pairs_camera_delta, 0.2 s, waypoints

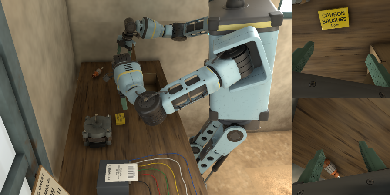R -148 -265 1564, -25 76 60, 77 53 -35, 65. L -89 13 1184, 7 81 58, 18 -58 80, 98. Base. Camera 812, 3 -81 -58

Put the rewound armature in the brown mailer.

R: position x=-1 y=-1 z=-1 rotation rx=+0.0 ry=-0.1 rz=+0.0 | L: position x=+0 y=+0 z=-1 rotation rx=+0.0 ry=-0.3 rz=-0.7 | base forward=+3 left=-10 turn_left=+1.5
